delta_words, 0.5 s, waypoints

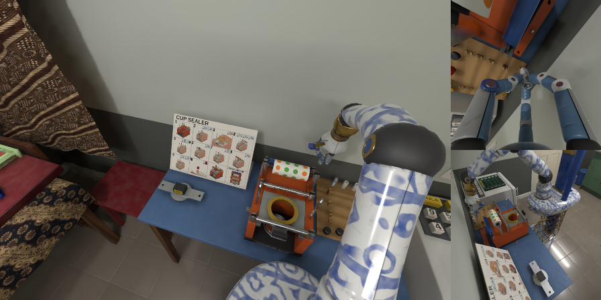R 403 603 539, 7 98 21, 29 -22 93, 12, tips 0 -14 146, 13 7 146, -12 7 146. Base. Camera 1605, 0 72 69, 100 0 0

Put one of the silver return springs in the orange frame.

R left 153 up 103 near 78 tipaway 0 close 12t500513494i483492490m514492492 B500500500
